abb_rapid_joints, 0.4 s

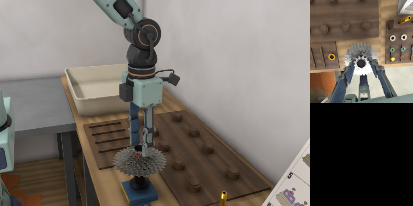R joints 58 23 45 122 -25 43 -7, 402 -131 167, 1 0 -100, 18 -98 0, 51. Torso joints 435. Base. Camera 171 -753 574, 36 84 -41, 93 -38 3
MoveAbsJ [58.4,23.4,45.2,122.4,-24.6,42.9,-7.4], vmax, fine, tool0;
g_MoveTo 51.3;
Set_torso [434.9];
Set_base [0.0,0.0,0.0];

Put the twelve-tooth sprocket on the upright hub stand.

g_MoveTo 66.3;
Set_base [-0.1,-0.2,0.0];
